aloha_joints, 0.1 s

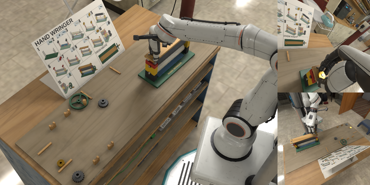R joints 17 -15 124 -52 60 54, 466 -215 194, 1 1 -100, 38 -93 0, 19, tips 22 46 176, 34 87 177, 8 87 177, -14 61 80, -31 59 72. Torso joints 410. Camera 212 754 1172, 20 -59 -78, -94 -33 1
[0.294, -0.257, 2.162, -0.914, 1.047, 0.934, 0.14, 0.022, 0.046, 0.176, 0.034, 0.087, 0.177, 0.008, 0.087, 0.177, -0.014, 0.061, 0.080, -0.031, 0.059, 0.072, 0.410]

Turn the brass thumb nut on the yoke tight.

[0.214, -0.144, 2.060, -1.074, 1.349, 1.200, 0.03, 0.024, 0.069, 0.169, 0.032, 0.075, 0.174, 0.008, 0.074, 0.172, -0.015, 0.061, 0.079, -0.031, 0.059, 0.073, 0.410]
